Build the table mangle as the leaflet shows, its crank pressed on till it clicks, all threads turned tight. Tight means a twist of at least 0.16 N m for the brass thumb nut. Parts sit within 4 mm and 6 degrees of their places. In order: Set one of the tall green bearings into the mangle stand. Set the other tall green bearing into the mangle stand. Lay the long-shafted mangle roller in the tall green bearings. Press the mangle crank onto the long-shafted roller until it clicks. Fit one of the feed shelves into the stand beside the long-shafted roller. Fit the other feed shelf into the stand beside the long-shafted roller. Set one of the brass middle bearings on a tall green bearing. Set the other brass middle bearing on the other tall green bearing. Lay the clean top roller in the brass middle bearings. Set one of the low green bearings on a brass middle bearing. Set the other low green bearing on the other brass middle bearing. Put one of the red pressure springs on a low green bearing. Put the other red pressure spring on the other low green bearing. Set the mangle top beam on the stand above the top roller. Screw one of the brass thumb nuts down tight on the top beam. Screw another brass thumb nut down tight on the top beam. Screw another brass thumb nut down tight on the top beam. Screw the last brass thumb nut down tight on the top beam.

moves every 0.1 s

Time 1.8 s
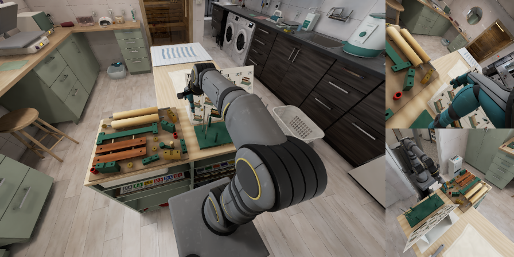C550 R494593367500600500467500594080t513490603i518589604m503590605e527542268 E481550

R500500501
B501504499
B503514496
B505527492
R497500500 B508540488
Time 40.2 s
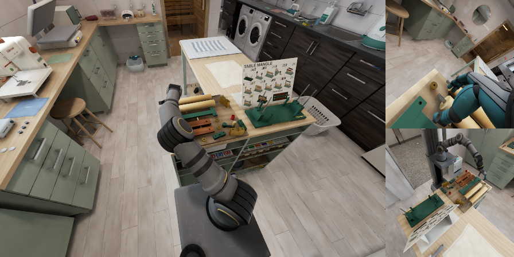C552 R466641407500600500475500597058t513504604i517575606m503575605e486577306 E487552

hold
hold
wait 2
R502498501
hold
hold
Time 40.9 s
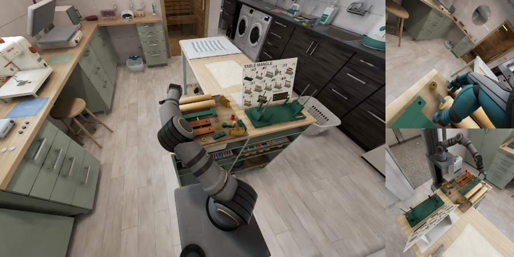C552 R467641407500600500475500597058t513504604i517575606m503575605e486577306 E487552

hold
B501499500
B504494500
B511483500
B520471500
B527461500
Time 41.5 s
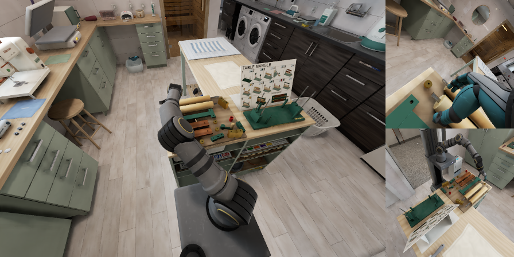C552 R467640407500600501475500597058t513504604i517575606m503575605e487576307 E487552

B532454500
B535450500
B535450500
B533453500
B528459500
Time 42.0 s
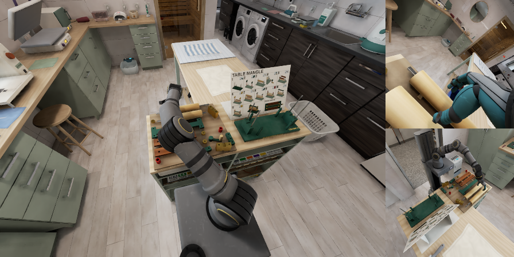C552 R467641407500600500475500597058t513504604i517575606m503575605e487577308 E487552

B522468500
B514479500
hold
hold
hold
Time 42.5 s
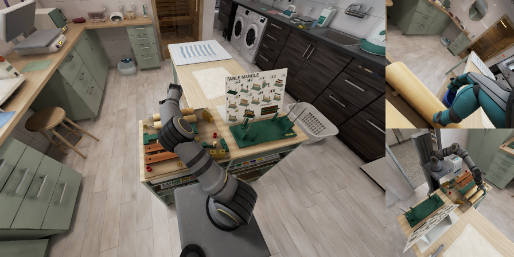C552 R467641407500600500475500597058t513504604i517575606m503575605e486577306 E487552

hold
hold
hold
hold
R501510501
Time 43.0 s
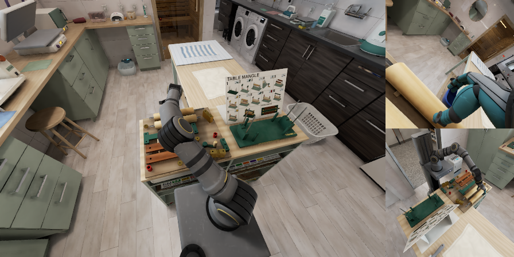C552 R467641407500600500475500597058t513504604i517575606m503575605e486577306 E487552

R501518502
R501519502
R501512501
hold
hold
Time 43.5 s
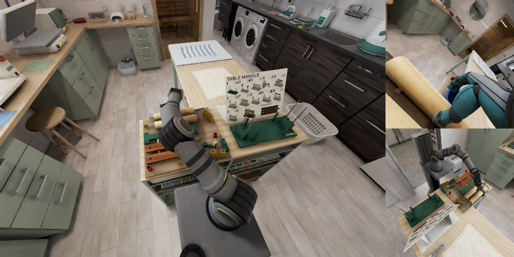C552 R467647407500600500475500597058t513504604i517575606m503575605e486579308 E487552

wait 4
R500500499
hold
hold
hold
R502506500
R502514499
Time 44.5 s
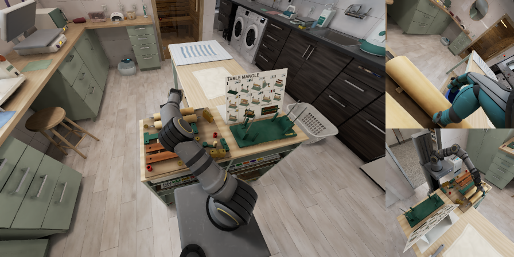C552 R467648407500600500475500597058t513504604i517575606m503575605e485579308 E487552

R502519499
R501520500
R501520500
R501518500
R502512500
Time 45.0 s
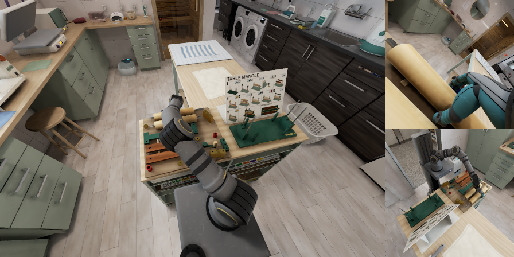C552 R467657407500600500475500597058t513504604i517575606m503575605e485582309 E487552

hold
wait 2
Rt500503500i500499500m500497500
Rt500505500i500496500m500495500
Rt500505500m500495500
Rt500505500i500496500m500495500
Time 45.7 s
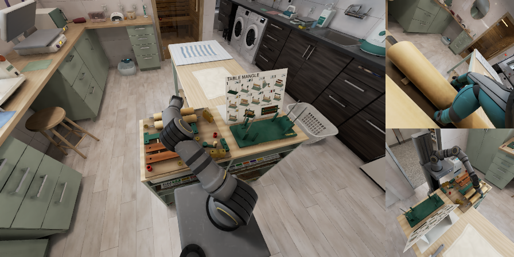C552 R467658407500600500475500597051t513507605i517572606m503571605e485582310 E487552

Rt500504500i500496500m500495500
Rt500504500i500496500m500495500
Rt500499500i500496500m500501500
Ri500495500m500501500
Rt500506500i500497500m500498500
Rt501519498i500490499m500493499
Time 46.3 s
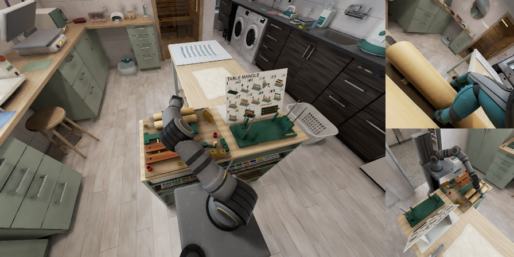C552 R467658407500600500475500597047t513508605i517567606m503569605e485582310 E487552

Rt502530494i500483497m500489498
Rt502531492i500481496
Rt502531491i500479495m500488497
Rm500487497
Rt502530492i499479495
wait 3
R501484500
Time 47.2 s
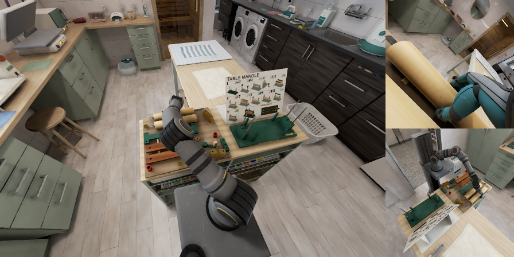C552 R467658407500600500475500597042t513512605i517566605m503567605e485582310 E487552

R503467499
R511449498500500500500e503478488
R521440495
R531439493
R538441492
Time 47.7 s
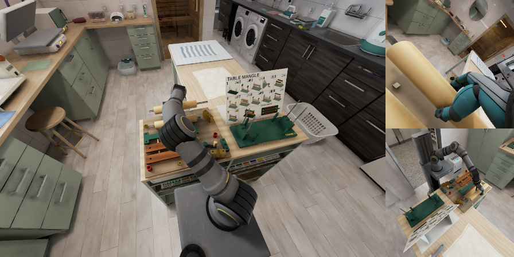C552 R472641405500600500475500597042t513511605i517566605m503567605e488572305 E487552

R541445491
R542446491
R543447490e518475487
R544448490500501500500e519478487
R547453489e520480488
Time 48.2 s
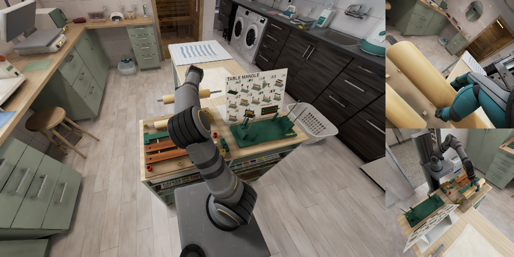C552 R492615401500600500475500597042t513511605i517566605m503567605e497559298 E487552

R552459488
R557467487
R561475486
R563485486
R564492485
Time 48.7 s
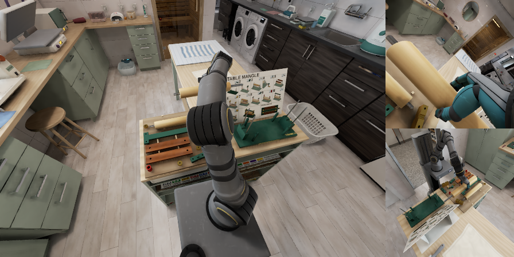C552 R517601395500600500476500597042t513511605i517566605m503567605e509550294 E487552

R564496486500501500500e521493499
R565497485e519495502
R564498485
R565498485
R565498485
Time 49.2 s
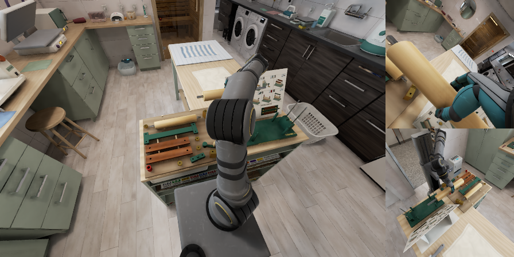C552 R544601389499600500476500597042t513511605i517566605m503567605e519548295 E487552

R565497486
R564497486
R564498485500501499500
R564498485e524512521
R564498485
